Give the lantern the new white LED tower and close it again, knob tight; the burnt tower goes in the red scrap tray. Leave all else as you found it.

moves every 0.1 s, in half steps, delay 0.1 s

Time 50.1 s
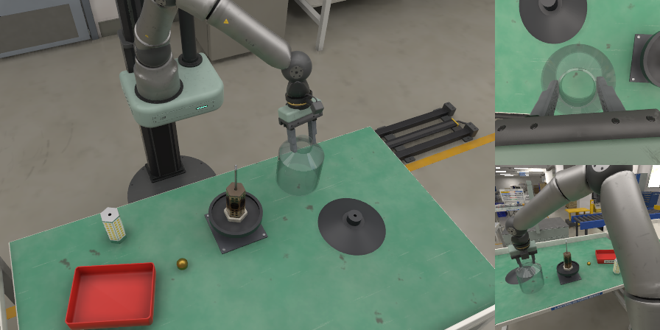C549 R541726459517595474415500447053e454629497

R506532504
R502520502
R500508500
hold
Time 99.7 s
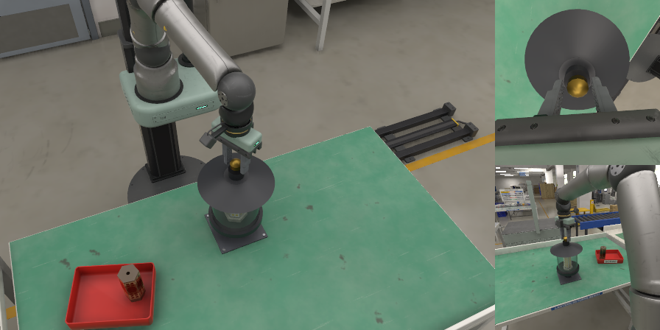C549 R494705423500600500410500544039e438629492

R498498500500396500500
R500500500500398500500
R500502500500396500500
R500500500500400500500
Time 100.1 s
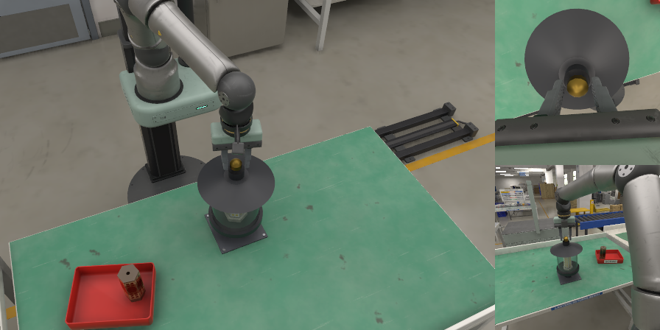C549 R494705423500600500403500476039e434630489

R500500500500434500500
R500500500500474500500
hold
R500500500500500500460
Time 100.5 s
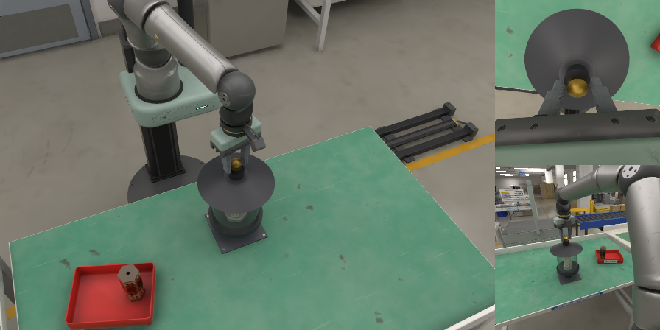C549 R494705423500600500420500439039e431632487

hold
hold
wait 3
R502500500500546500500
R502500500500590500500
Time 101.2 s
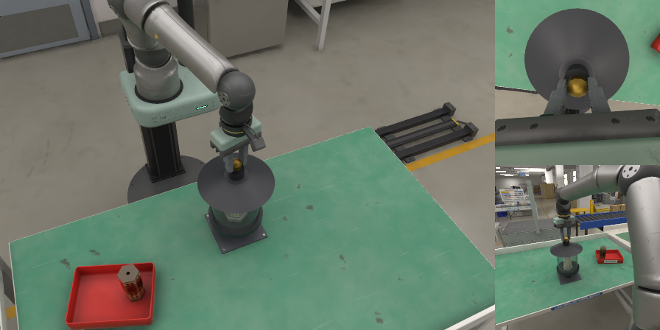C549 R494704423500600500417500444029e432631488

R500500500500602500500
R500500500500604500500
R500500500500604500500
R500500500500604500500
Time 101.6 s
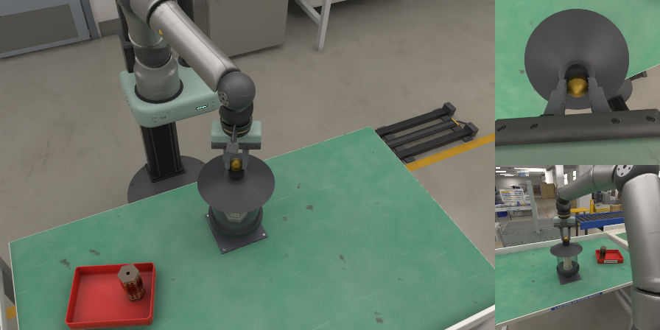C549 R494705423500600500400500509029e436629490

R500500500500604500500
R500500500500604500500
R500500500500604500500
R500500500500604500500
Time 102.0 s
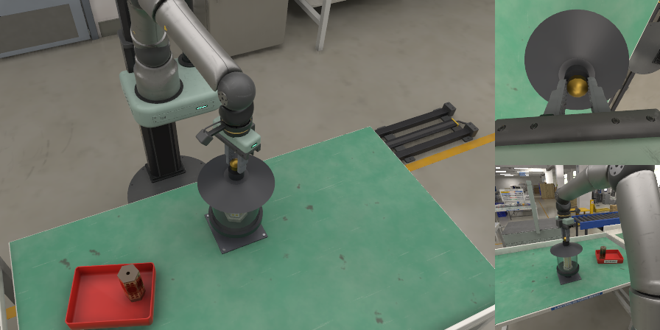C549 R494705423500600500437500578029e440628493

R500500500500604500500
R500500500500602500500
R500500500500604500500
R500500500500604500500
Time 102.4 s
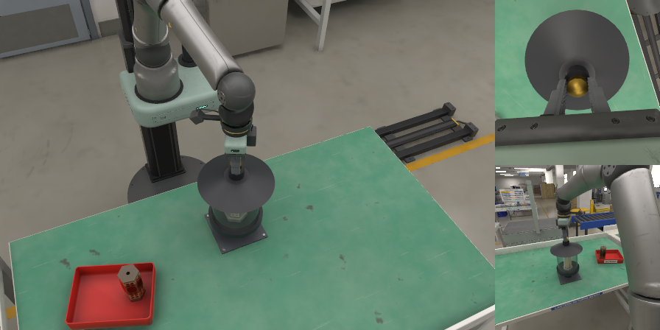C549 R494705423500600500512500599029e444627496

R500500500500604500500
R500500500500604500500
R500500500500604500500
R500500500500604500500
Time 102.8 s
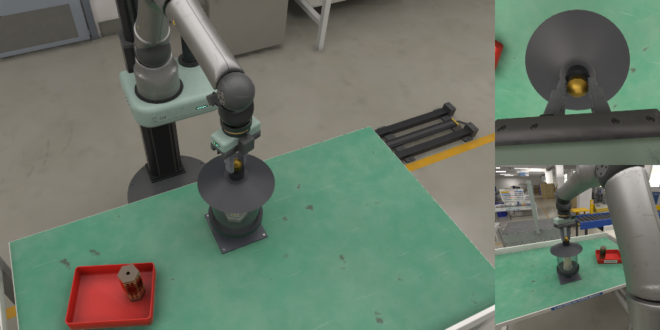C549 R494705423500600500580500560029e447627498

R500500500500604500500
R500500500500604500500
R500500502500604500500
R500500500500604500500
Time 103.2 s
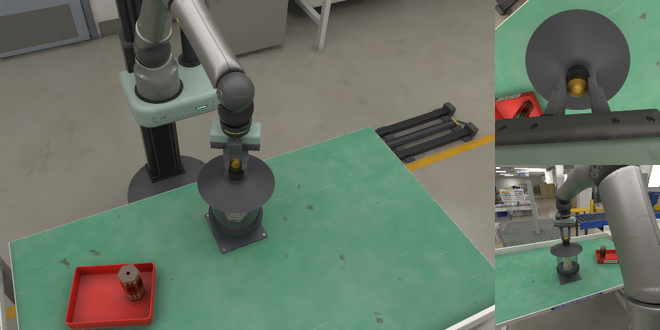C549 R494705423500600500599500484029e451626500

R500500500500602500500
R500500500500604500500
R502500500500604500500
R502500500500604500500
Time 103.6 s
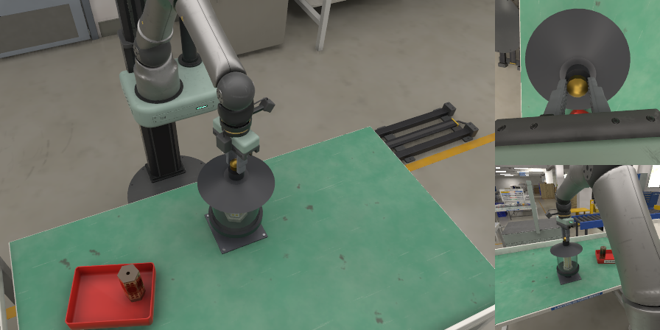C549 R494705423500600500558500418029e455626503

R502500500500604500500
R502500500500604500500
R502500500500604500500e512502504
R502500500500604500500
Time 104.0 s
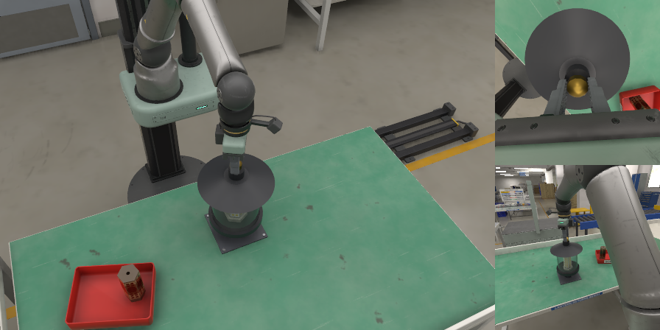C549 R494705423500600500481500402029e459627505

R502500500500604500500
R502500500500596500500
R500500500500558500500
R500500500500520500500
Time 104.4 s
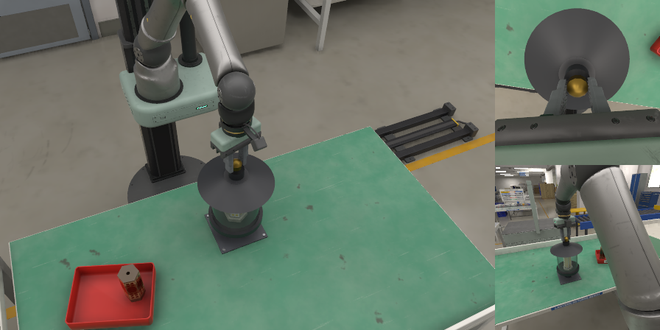C549 R494705423500600500418500443029e462628506

hold
hold
R500500500500498500511
hold
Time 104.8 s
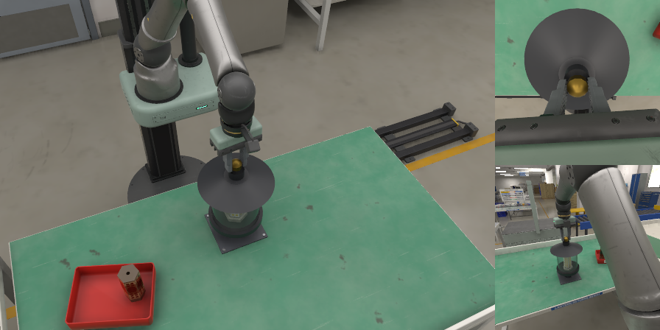C549 R494705423500600500413500451029e462628506

R500500500500500500500
hold
R500500500500492500500
R500500500500456500500
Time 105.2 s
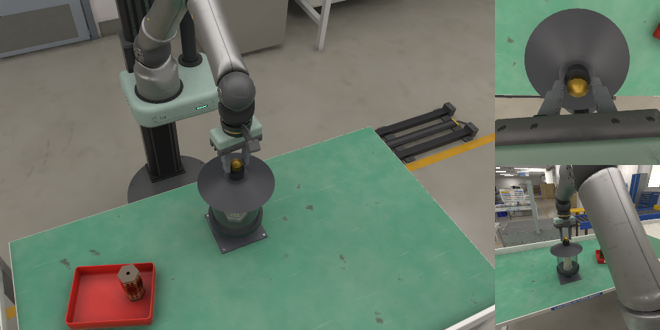C549 R494705423500600500413500450040e462628506

R500500500500416500500
R500500500500400500500
R500500500500398500500
R500500500500396500500
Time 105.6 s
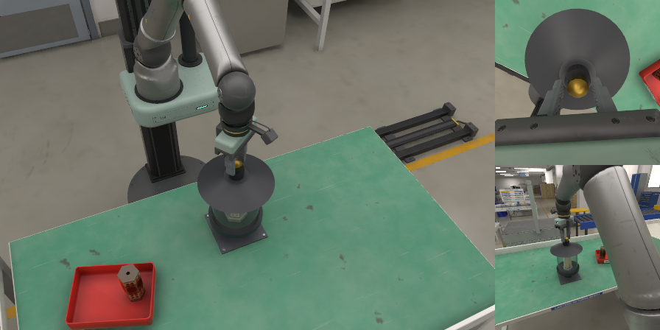C549 R494705423500600500459500409040e460627505

R500500500500396500500
R500500500500396500500
R500500500500396500500
R500500500502396500500
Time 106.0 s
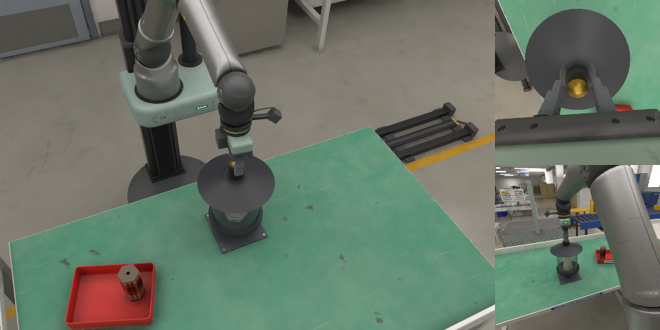C549 R494705423500600499537499407040e456626503

R500500500500396500500
R500500500500396500500
R500500500500396500500
R500502500500398500500
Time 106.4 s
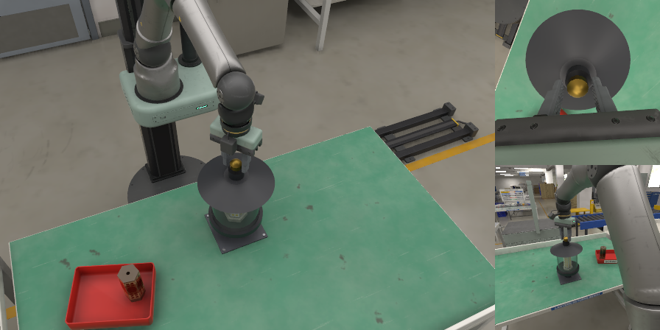C549 R494705423500600500593500463040e452626501

R500500500500398500500
R500498500500396500500
R500500500500396500500
R500500500500396500500
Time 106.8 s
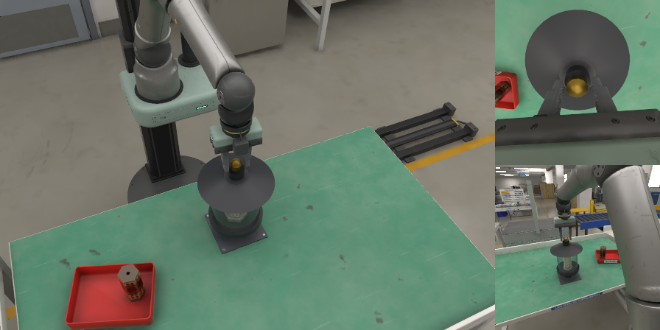C549 R494705423500600500591500540040e449626499

R500500500500396500500
R500502500500396500500
R500502500500396500500
R500500500500398500500
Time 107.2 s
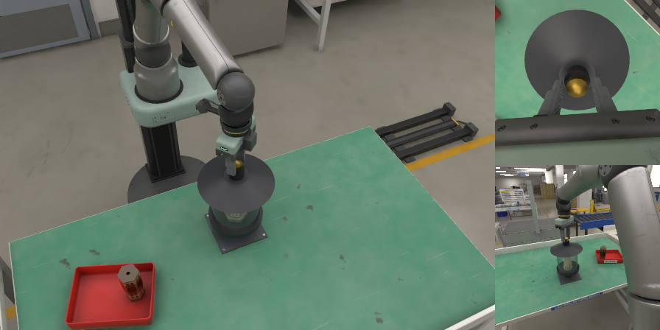C549 R494705423500600500525499597040e444627496

R500498500500398500500
R500500500500396500500
R500500500498396500500
R500500500498396500500e476506485
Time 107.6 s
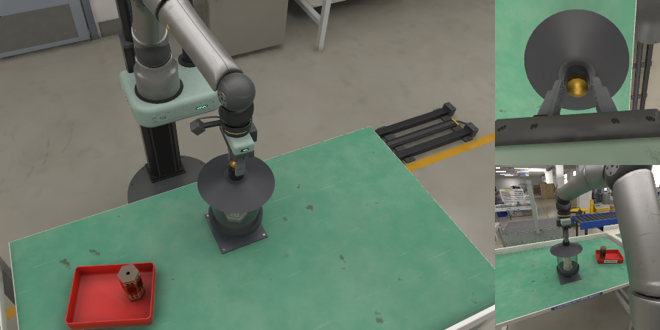C549 R494705423500600500457500590040e442628494

R500500500500396500500
R498500498500396500500
R500500500500398500500
R500500502500398500500
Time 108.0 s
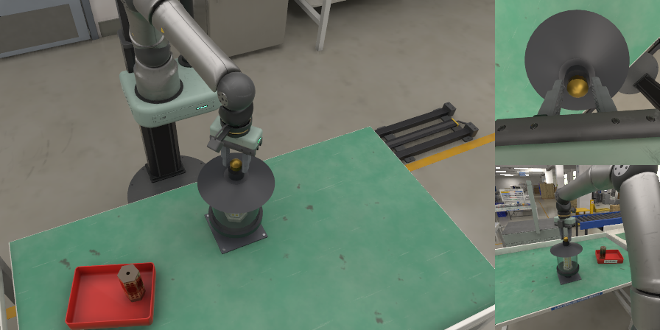C549 R494705423500600500402500522040e436629491

R500500500500396500500
R500500500500396500500
R500500500500404500500
R500500500500442500500
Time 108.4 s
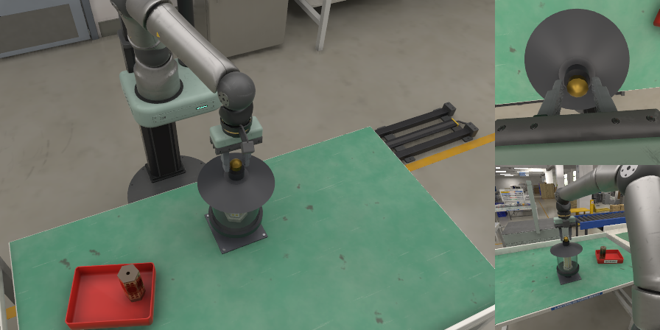C549 R494705423500600500411500455040e433631488

R500500500500480500500
hold
R500500500500500500460
hold
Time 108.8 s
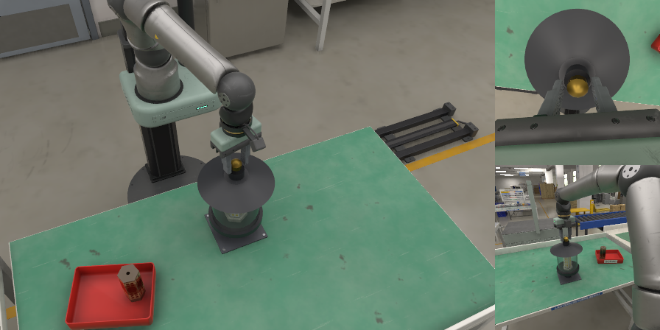C549 R494705423500600500420500439034e431632487

hold
hold
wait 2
R500500500500546500500
R500500500500590500500
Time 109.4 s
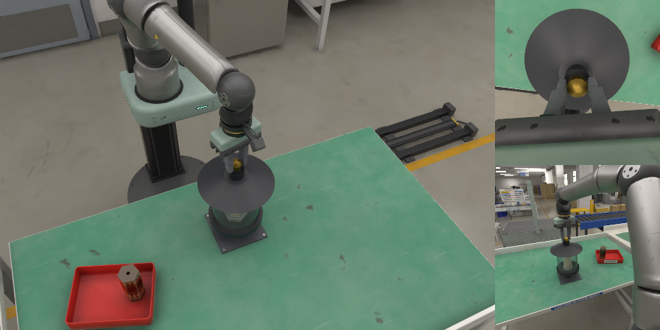C549 R494705423500600500417500444029e431632487

R500500500500602500500
R500500500500604500500
R500500500500604500500
R500500500500604500500
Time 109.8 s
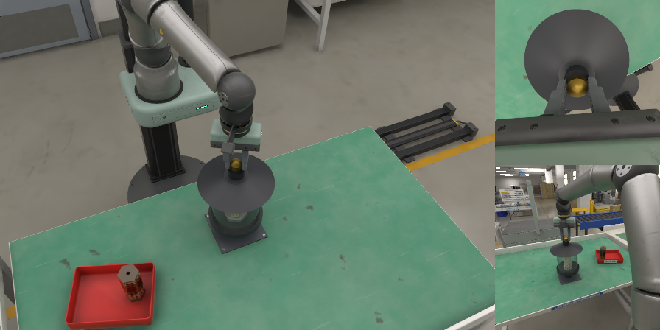C549 R494705423500600500402500519029e436630490

R500500500500604500500
R500500500500604500500
R500500500500604500500
R500500500500604500500
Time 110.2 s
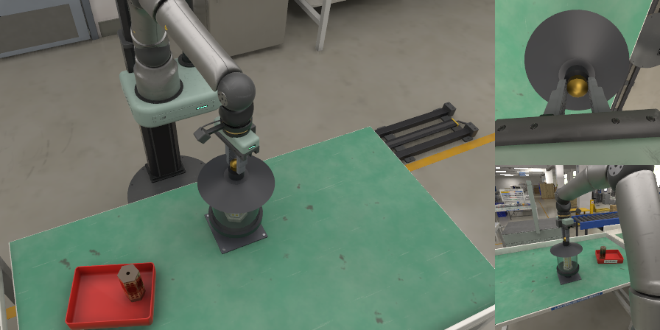C549 R494705423500600500446500584029e440628493

R500500500500604500500
R500500500500602500500
R500500500500602500500
R500500500500604500500
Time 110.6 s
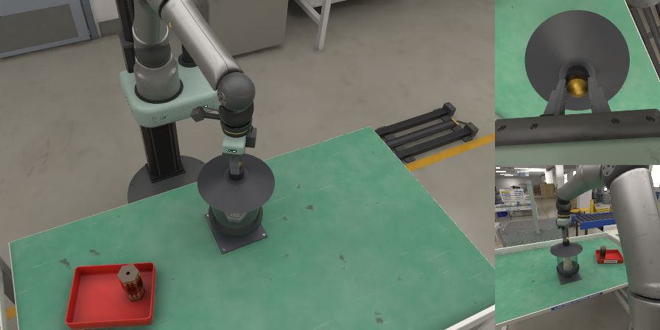C549 R494705423500600500522500598029e444627496

R500500500500604500500
R500500500500604500500
R500500500500604500500
R500500500500604500500
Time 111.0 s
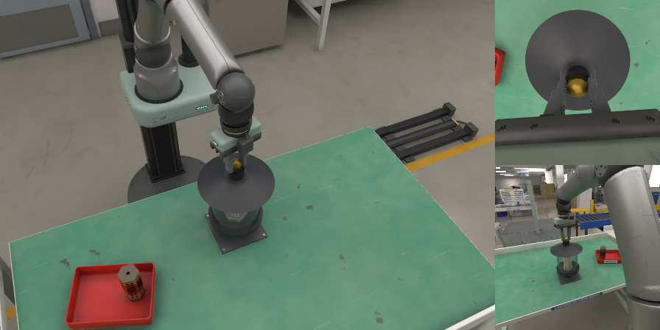C549 R494705423500600500590500543029e448627499

R500500500500604500500
R500500500500604500500
R500500500500604500500
R500500500500604500500
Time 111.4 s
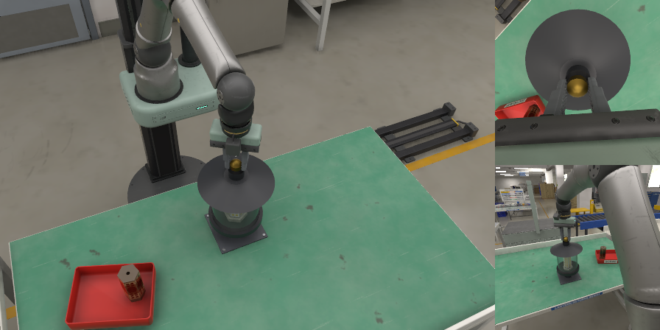C549 R494705423500600500597500475029e451626500

R500500500500604500500
R500502500500604500500
R500502500500604500500
R500500500500604500500
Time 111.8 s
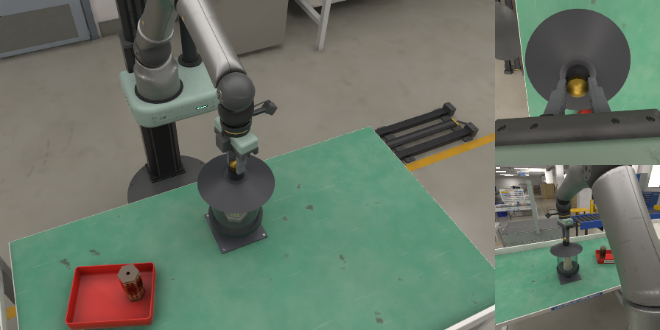C549 R494705423500600500549500413029e455627502

R500502500500602500500
R500502500500604500500
R500502500500604500500
R500502500500604500500
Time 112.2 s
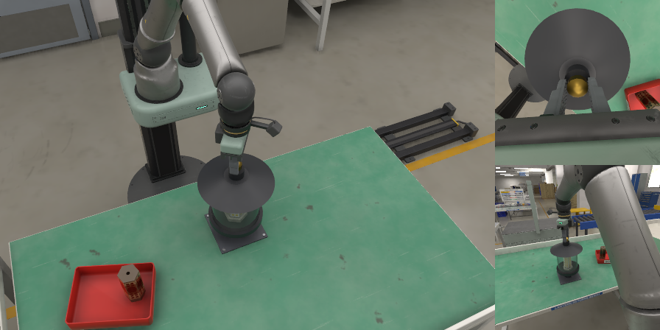C549 R494705423500600500472500404029e459627504

R500502500500604500500e512502504
R500502500500596500500
R500500500500558500500
R500500500500520500500
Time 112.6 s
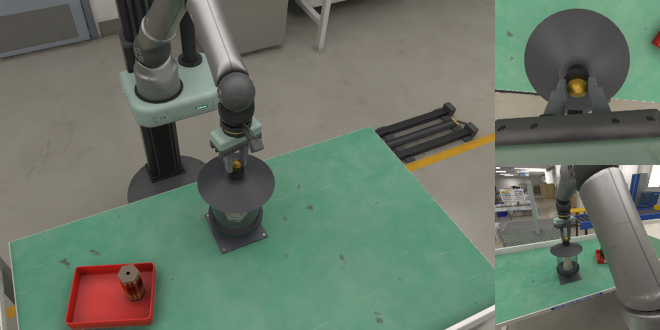C549 R494705423500600500414500449029e462628506

hold
hold
R500500500500500500511
hold
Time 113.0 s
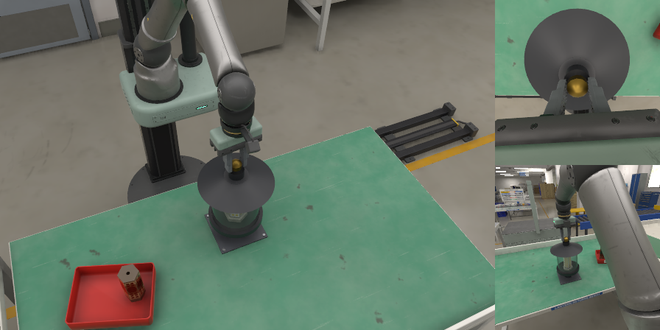C549 R494705423500600500413500451029e462628506

hold
hold
R500500500500492500500
R500500500500456500500
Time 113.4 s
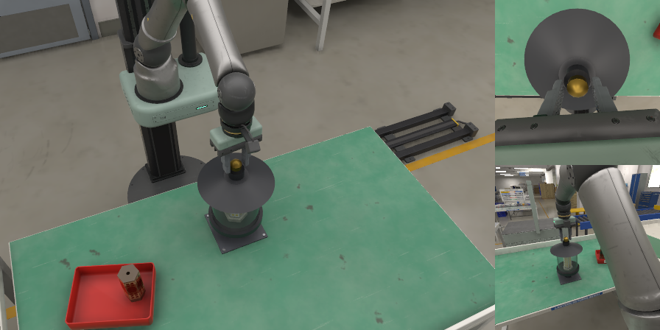C549 R494705423500600500414500449040e462628506

R500500500500416500500
R500500500500398500500
R500500500500396500500
R500500500500396500500
